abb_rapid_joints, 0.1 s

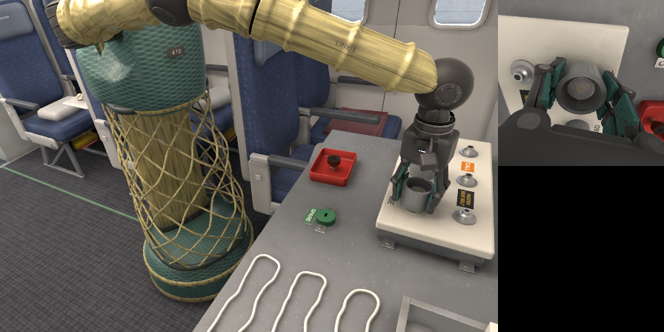R joints 103 -5 42 47 -44 -67 -63, 958 97 93, 0 0 -100, -99 -16 0, 54. Torso joints 691. Camera 1183 -465 553, -68 48 -56, 62 78 -10
MoveAbsJ [102.8,-5.1,42.0,47.0,-44.0,-67.0,-62.7], vmax, fine, tool0;
g_MoveTo 54.2;
Set_torso [690.6];

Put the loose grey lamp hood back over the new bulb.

MoveAbsJ [104.1,-6.4,37.6,47.5,-39.0,-64.7,-37.1], vmax, fine, tool0;
g_MoveTo 43.2;
